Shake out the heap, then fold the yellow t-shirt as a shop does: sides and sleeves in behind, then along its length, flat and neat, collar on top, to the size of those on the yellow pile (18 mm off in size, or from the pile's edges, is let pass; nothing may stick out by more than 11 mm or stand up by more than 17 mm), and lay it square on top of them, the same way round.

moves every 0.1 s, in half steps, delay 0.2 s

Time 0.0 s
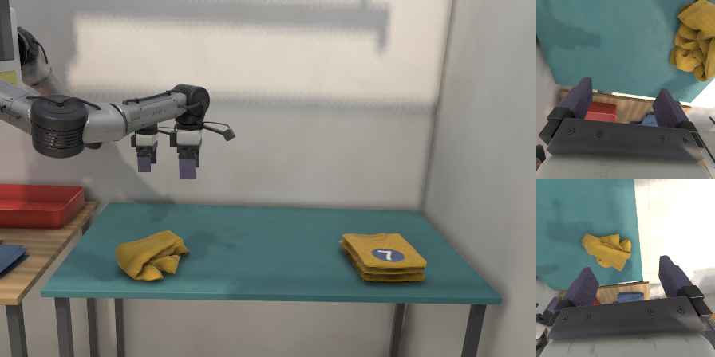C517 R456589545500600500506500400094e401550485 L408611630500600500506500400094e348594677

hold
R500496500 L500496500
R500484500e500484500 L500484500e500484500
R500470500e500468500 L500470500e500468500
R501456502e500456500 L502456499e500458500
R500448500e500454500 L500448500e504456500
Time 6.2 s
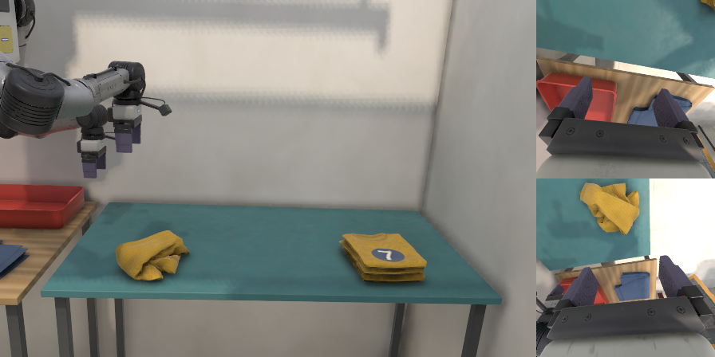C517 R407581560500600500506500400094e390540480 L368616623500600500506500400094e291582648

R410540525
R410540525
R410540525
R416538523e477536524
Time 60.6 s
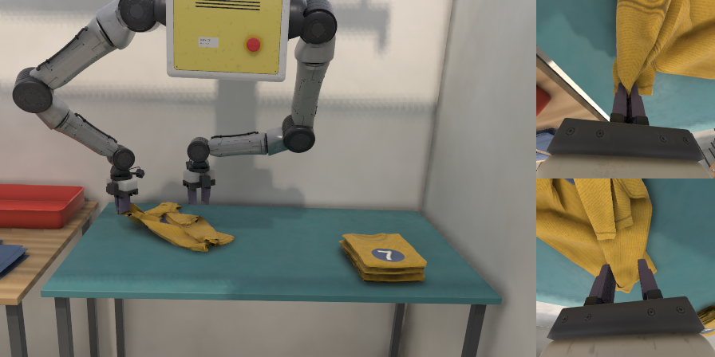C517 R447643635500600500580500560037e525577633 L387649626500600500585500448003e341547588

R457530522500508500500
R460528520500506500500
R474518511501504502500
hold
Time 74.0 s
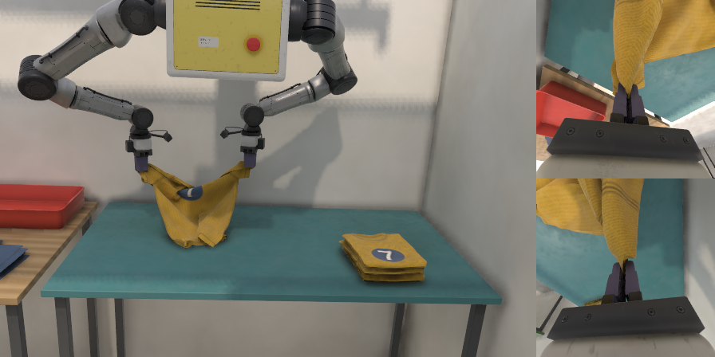C517 R495611662500600501512499599005e566530673 L400614649499600502541502409003e337539604

R556452515503486498500 L525444529503528501500
R555454513503486498500 L522444529503528501500
R555454513502484499500 L521444530503528501500
R555454513503484501500 L522444531503528501500
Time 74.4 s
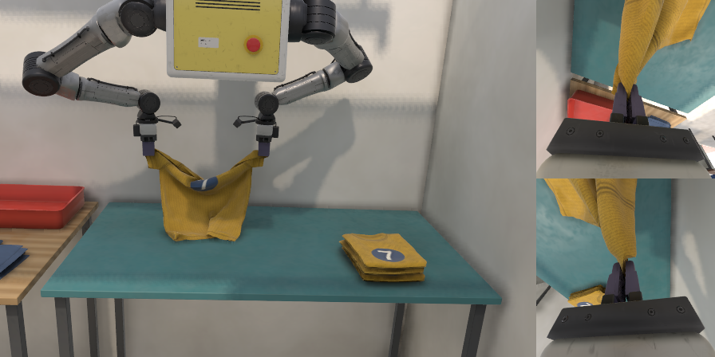C517 R506601665500600504502496600005e578520672 L405602655500600504521504402003e337537610

R553450514503486501500 L521444530503526501500
R537442515502492499500 L512436523503518501500
R518434517502498499500e525446494 L502430518
R506428517503500501500e515446498 L494426518
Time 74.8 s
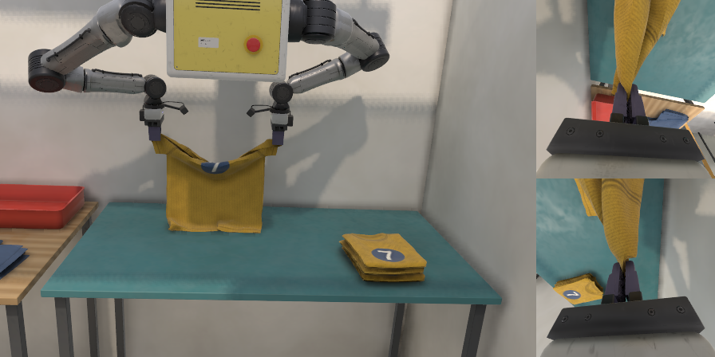C517 R516589668499600505494495600005e589510668 L408589661500600506506506400003e338535616

R508426516 L496426517503500501500
R509428515502498499500 L497428514
R508426516502498499500 L495428515503500501500
R508426516503500501500 L495428515
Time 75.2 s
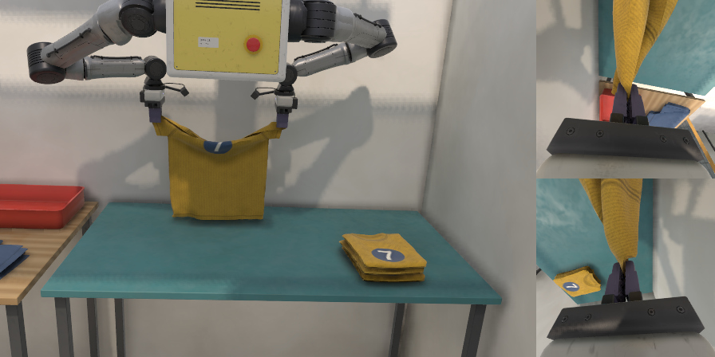C517 R517574671499600507493493600005e593499667 L407573664499600508506508400003e336529620

R507432515503500501500 L497432514
R505458509 L498456508
hold
L500500500
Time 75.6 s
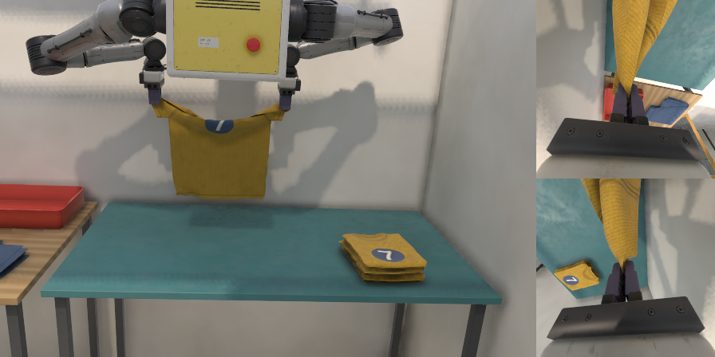C517 R518562674499600509494491599005e596491664 L406562667499600508506508401003e336525623

R500500500
hold
hold
L500500500502500499500
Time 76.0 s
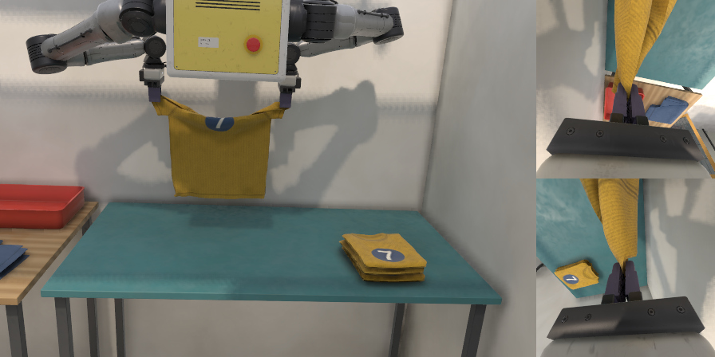C517 R518562674499600508494492599005e596491664 L406562667499600508506508400003e336525623

R500498500 L500498500
R500490500e497484502 L500490500e500486500
R500476500e497470502 L500476500e500470500
R499460503e498458501 L498460501e500458500
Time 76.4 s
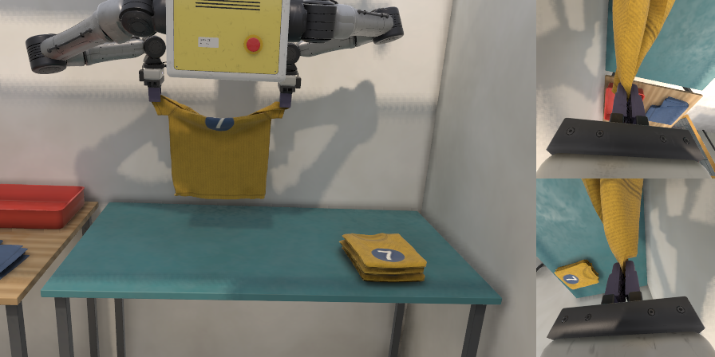C517 R518561674499600508494492599005e596490664 L406560666500600509506509401003e336524623

R500450500e500454500 L500450500e499456503
R500450500e502456499 L500450500e500456504
R500458500e500462500 L500458500e501460502
R500462500e500462500 L500462500e500462500
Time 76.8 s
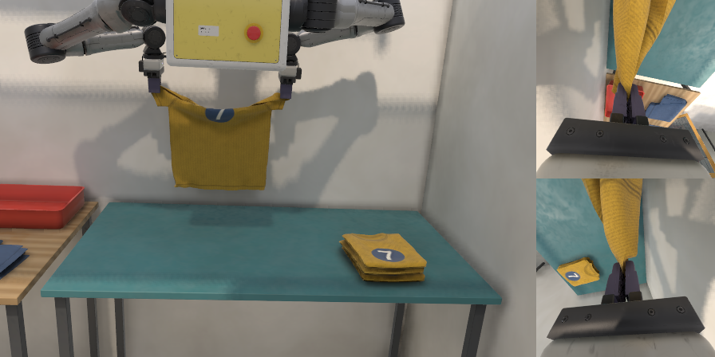C517 R518552674499600508494492599005e596480664 L406551667500600509506509401003e335515623

R500460500e500460500 L500460500e500462500
R500462500e500462500 L500462500e500462500
R500464500e500464500 L500464500e500462500
R500464500e500462500 L500464500e500462500
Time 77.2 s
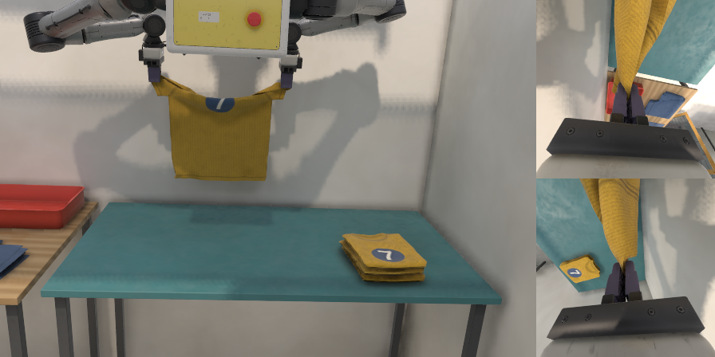C517 R518543674499600508494492599005e596472664 L406542666500600509506509401003e335507623

R500462500e500462500 L498462501e500462500
R500464500e500464500 L500464500e500464500
R500464500e500464500 L500464500e502464499
R500468500e498464501 L500468500e501464497
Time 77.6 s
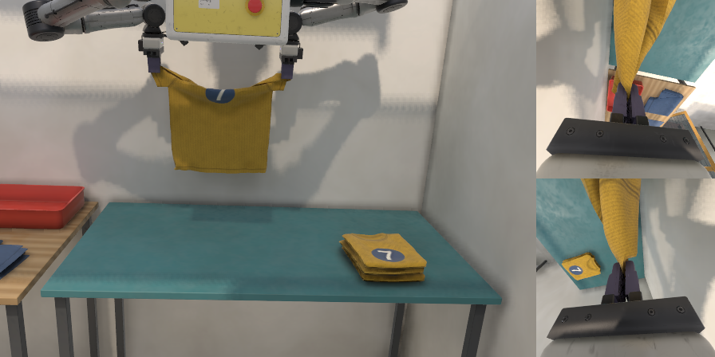C517 R518535674499600508494492599005e596464664 L406534667500600509506509401003e335499623

R500478500e497472502 L500478500e501470497
hold
hold
hold
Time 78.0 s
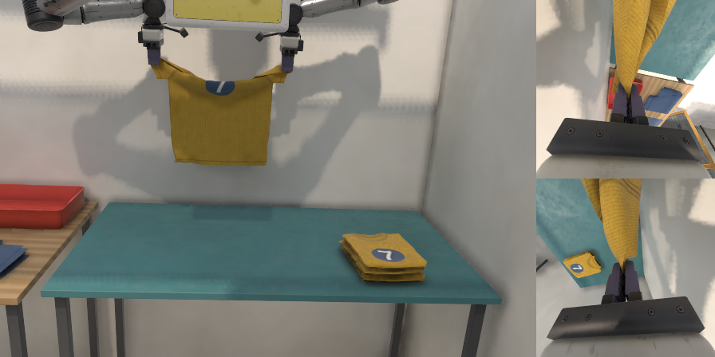C517 R518531674499600508494491599005e596459664 L406531667500600509506509401003e336493623

hold
hold
hold
hold
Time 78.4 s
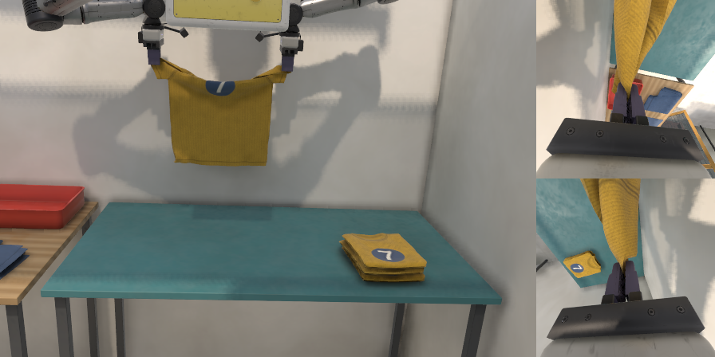C517 R518531674499600508494492599005e596459664 L406531667500600509506509401003e336493623

hold
hold
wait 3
R508498505 L491498505
R515498509 L483498510501502502500
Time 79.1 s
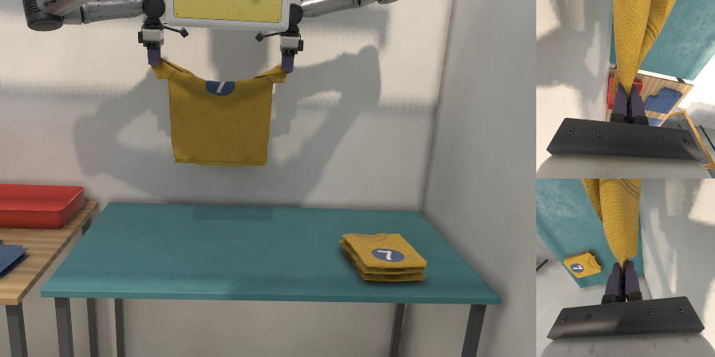C517 R518531674499600508494492599005e596459664 L406531667500600509506509401003e336493623

R519498512502500499500 L480498513
R518514506 L483516506
R514604480 L490606480
R508686453e481614507 L499688452
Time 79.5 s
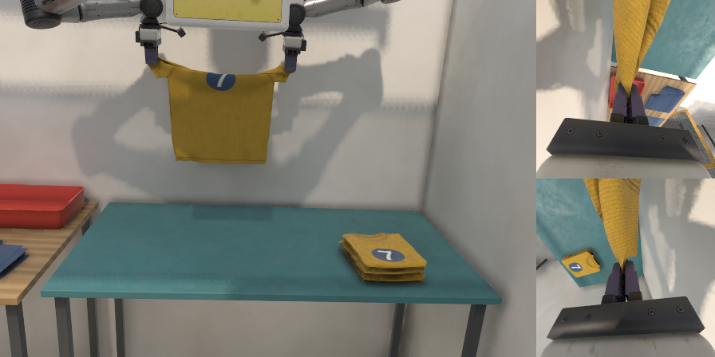C517 R522532676499600509494491599005e599459662 L403532669499600509505509401003e334492621

R503650451e481588507 L500650451
R499540487e492524502 L501540486
R497398544e513434499 L498398543
R496314570e520384495 L498314569
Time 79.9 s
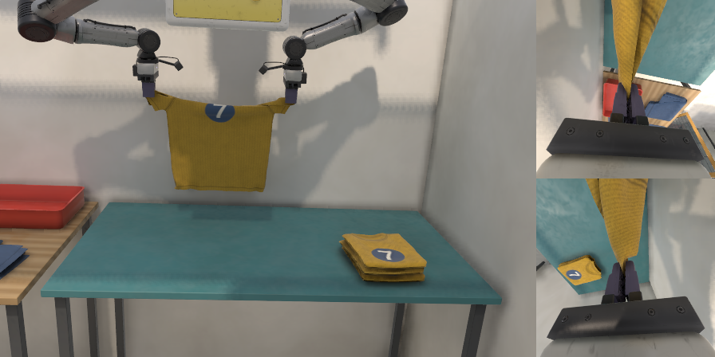C517 R523555670500600509494491599005e596474663 L402555663499600509505509401003e335499614

R497348556e512406493 L498348558
R498458513 L500458512
R503602458 L501602460
R504686434 L503686432
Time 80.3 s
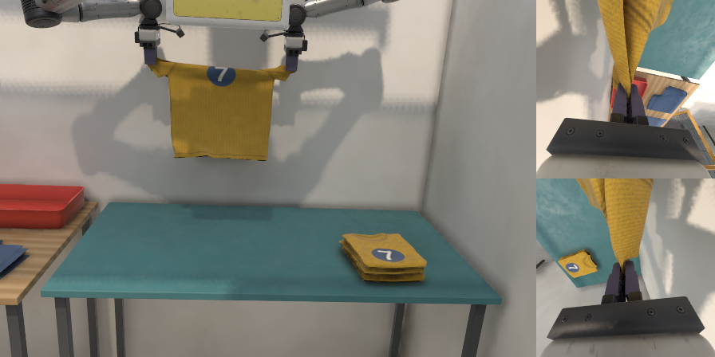C517 R522534678499600509494491599005e599459662 L402534670499600509505509401003e335492622

R502650438e485596502 L503650440
R502542480e496524500 L500542481
R498400543e510432501 L498400543
R496314570e517382497 L498314569
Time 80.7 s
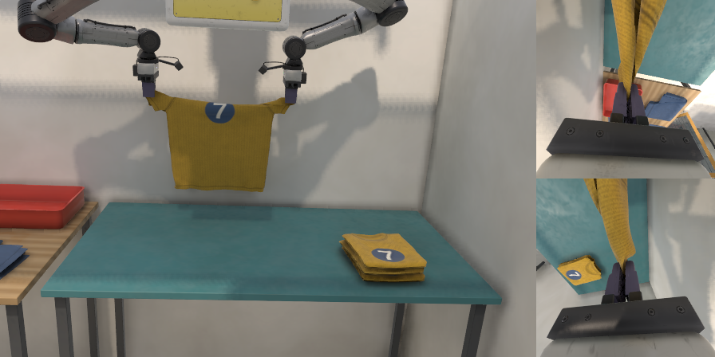C517 R523555670500600509494491599005e596474663 L402555663499600509505509401003e335499614

R497348556e512406493 L497348556
R499458510 L500458512
R503602458 L503602458
R504686434 L504686434
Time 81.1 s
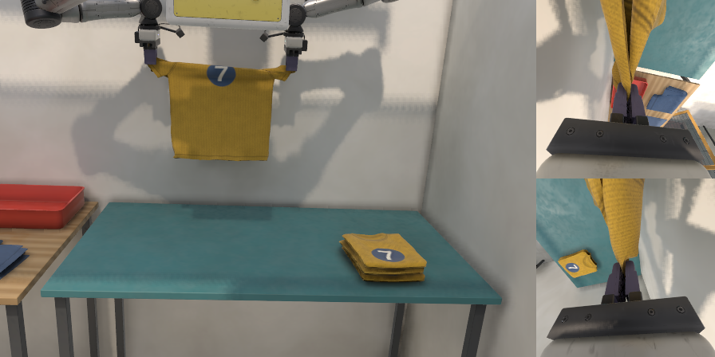C517 R522532678499600509494491599005e599458662 L402532671499600509505509401003e335492622

R502652438e482596504 L502652438
R501546483e492524502 L501546483
R497438553 L496438551
R496384585 L496384585
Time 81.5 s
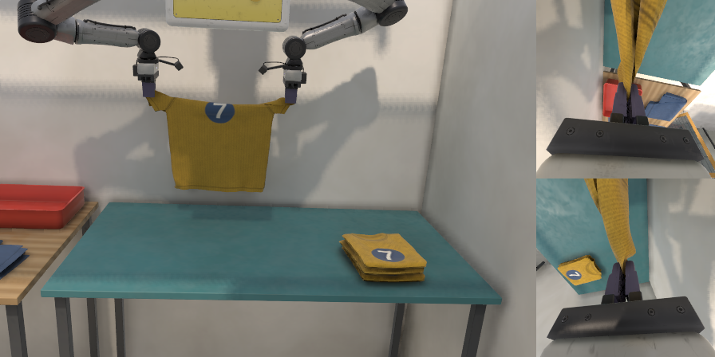C517 R523556670499600509494491599005e596474663 L403556663499600509505509401003e335500614

R496402570 L496404570
R499462524 L500462526
R501500497
hold
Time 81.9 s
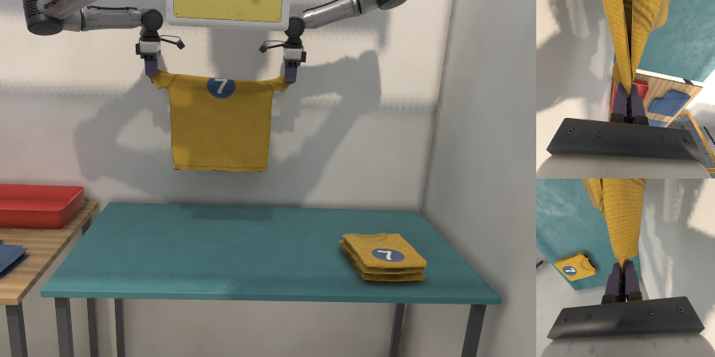C517 R522540681499600509494491599005e597463664 L402540674499600509505509401003e336496622

hold
hold
hold
hold
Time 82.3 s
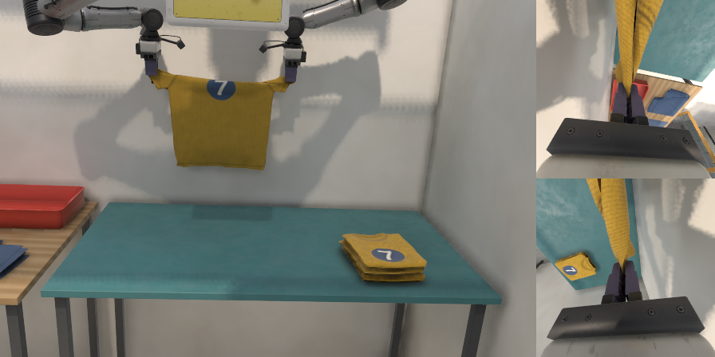C517 R522541681499600509494491599005e597463664 L402540674499600509505509401003e336496622

R500506500 L498506501
R500518500e498514501 L498518501e499512503
R500532500e498530501 L500532500e499530503
R502544499e500544500 L501544497e500544500
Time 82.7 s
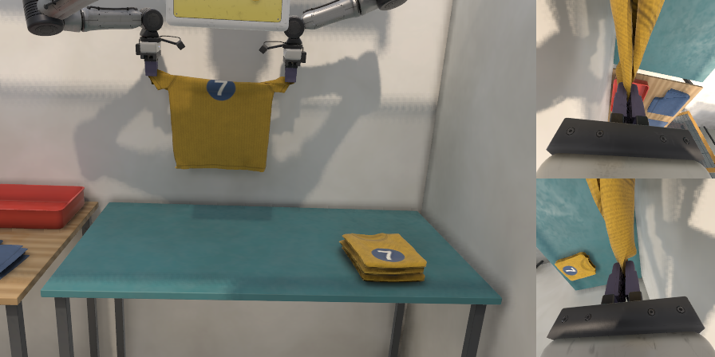C517 R522542681499600509494491599005e596464664 L402542674499600509505509401003e336497622

R500552500500500500500e498548501 L500552500e502546499
R500550500e498548501 L500550500e500544500
R500546500e500546500 L500546500e500544500
R500544500e500546500 L500546500e500546500
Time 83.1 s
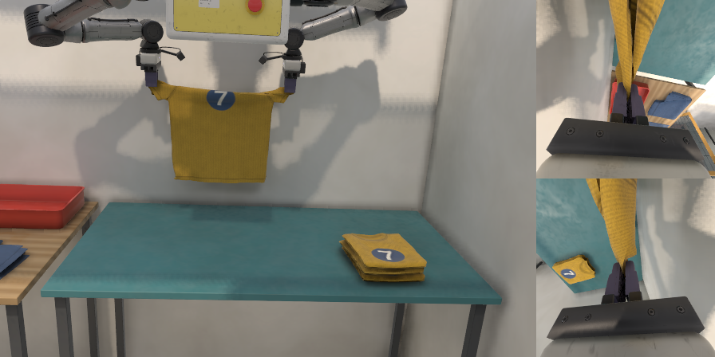C517 R522554681499600509494491599005e596474664 L402554674499600509505509401003e336506622

R500544500e500544500 L500544500e500546500
R500546500e500546500 L500546500e500546500
R500544500e500544500 L500544500e500544500
R500542500e500542500 L500542500e500542500
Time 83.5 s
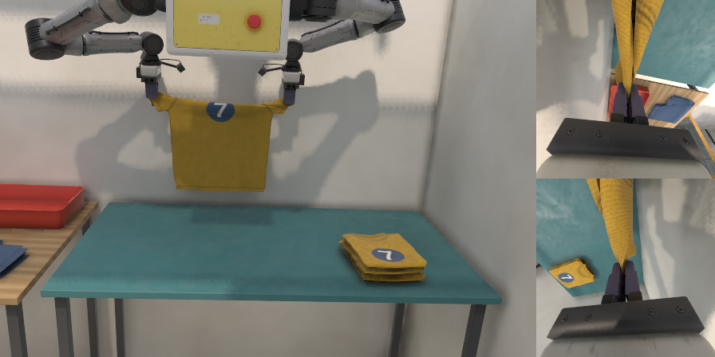C517 R522562681499600509494491599005e596484664 L402562674499600509505509401003e336516622

R500540500e500540500 L500540500e500542500
R500534500e502538499 L500534500e499540503
R500522500e502528499 L500522500e499530503
R500506500 L498506501
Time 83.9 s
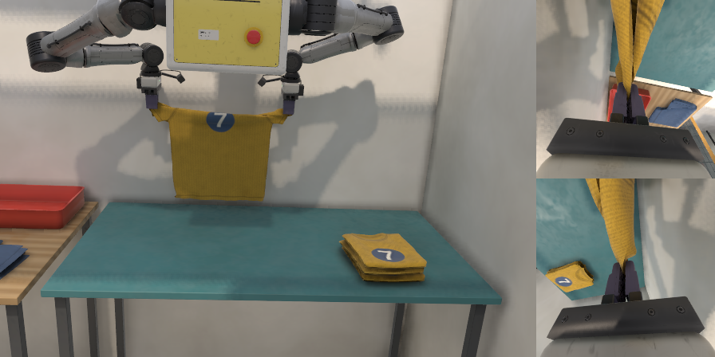C517 R522572681499600509494491599005e596493664 L402572674499600509505509401003e336525622

L498498501500500500500
hold
L500502500
hold
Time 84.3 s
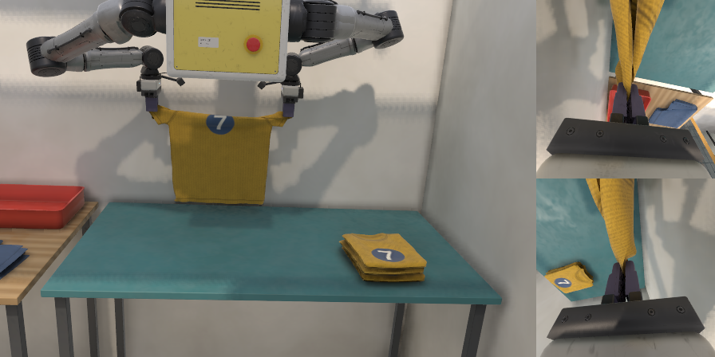C517 R522572681499600509494491599005e596494664 L402572674499600509505509401003e336526622

hold
hold
hold
hold
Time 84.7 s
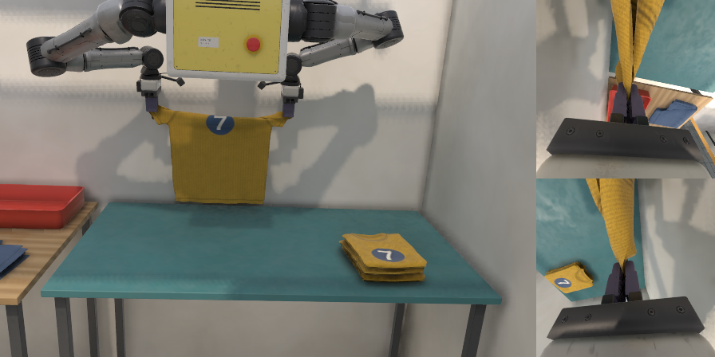C517 R522572681499600509494491599005e596494664 L402572674499600509505509401003e336526622

hold
hold
hold
hold
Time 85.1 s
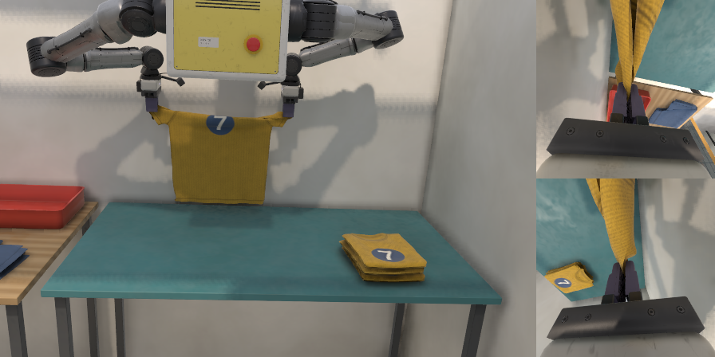C517 R522572681499600509494491599005e596494664 L402572674499600509505509401003e336526622

hold
hold
R500516500 L500516500
R500532500 L500530500
R502538499 L502538499
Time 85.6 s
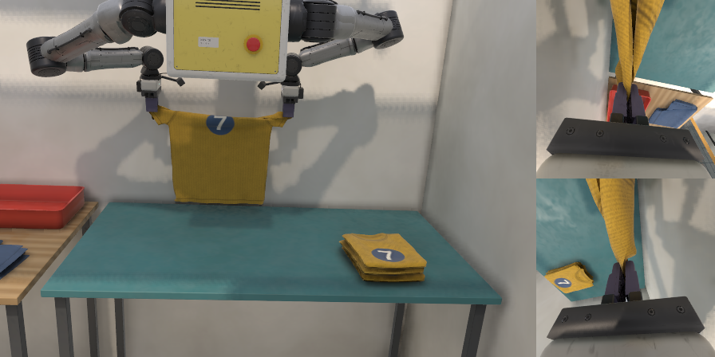C517 R522573681499600509494491599005e596495664 L402573674499600509505509401003e336527622

R501536497 L501538497500500500500
R501532483 L502534485502500499500
R502530466503500501500 L501530467504500500500
R503528456504500500500 L502526457506500501500
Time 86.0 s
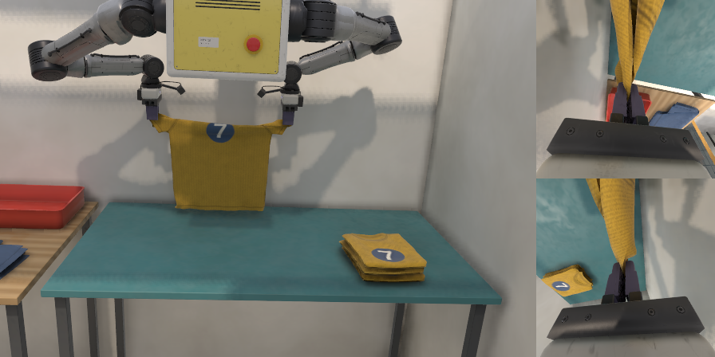C517 R522581679499600509494491599005e595499665 L402581672500600510506510401003e337530620

R502528457506500499500 L503526456
R503526458506500501500 L503526458504500500500
R502528457506500501500 L502528457504500500500
R503530456504500500500e500524496 L503530456504500500500
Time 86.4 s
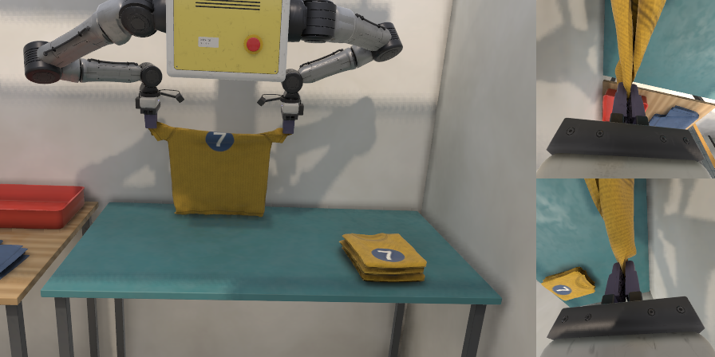C517 R522586671499599513494487599005e597505663 L403586664499599513506513401003e335530614

R503532458504500500500 L503532458506500501500
R503532458506498501500 L501532460507502500500
R502532457507498500500 L502534457506502501500
R503532458506500499500 L502532457506500501500
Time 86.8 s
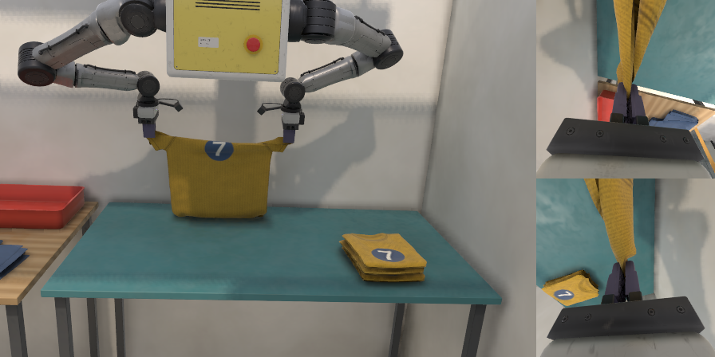C517 R523594661499599517494483598005e597511661 L403594654499599517505517402003e334531608

R503534458504500500500 L503532458504500500500
R503534458506500501500e504546476 L503532458506500499500
R502532457507500500500e508554467 L502534457507500500500
R503532458 L502534457506500501500
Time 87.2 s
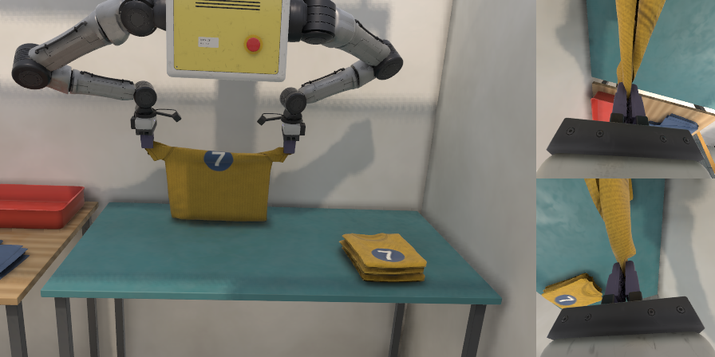C517 R524600653499598520494480598005e597520658 L404600646499598520506520402003e333533603

R503534458504500500500 L503532458506500501500
R504534460507498500500 L503532458506500501500
R503532456507500500500e503544467 L503532458506500501500
R503532458506500501500e505546459 L502534461504500500500
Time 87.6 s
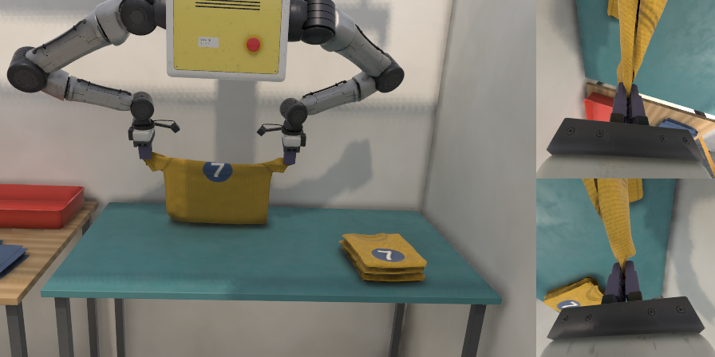C517 R524607644499597524494476597005e597529652 L404607637498597524506524403003e334535597

R501534464506500501500e501540464 L501534464504500500500
R502536466504500500500 L501534464504500500500
R502536466504500500500 L501536464506500501500
R503534463504498500500 L503536463507500500500
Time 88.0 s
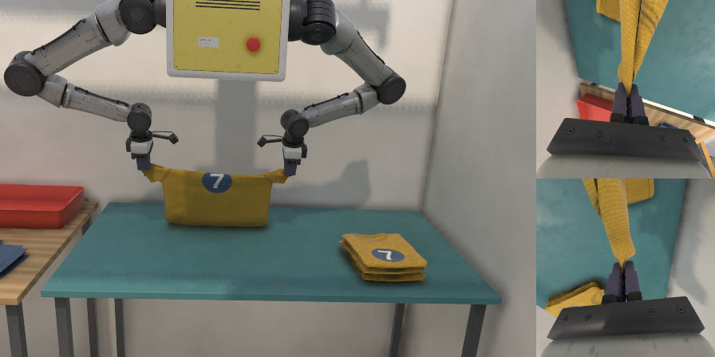C517 R525615635499596528495472596005e597538645 L405615628498596528506528404003e335537593

R503534463506500501500e499534468 L503534463
R501534464506500501500e502538457 L501534464504502500500
R501534464504500500500e499534461 L501534464504502500500
R503534463504500500500e494528471 L501534464506500501500
